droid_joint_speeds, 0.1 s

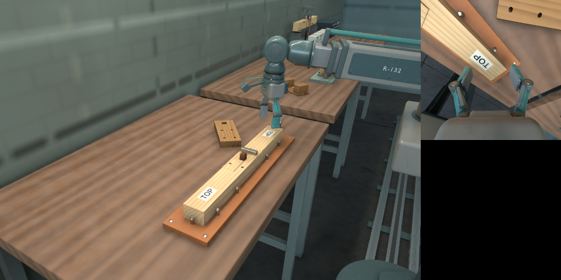R joints -18 95 4 29 0 -95 -30, 518 152 92, 0 1 -100, 74 -67 0, 75. Torso joints 645. Camera 182 1088 522, 46 -76 -46, -86 -51 0

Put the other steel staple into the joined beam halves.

[0.49, -0.01, 0.001, -0.026, 0.00, -0.02, 0.55, 0.22, 0.000]
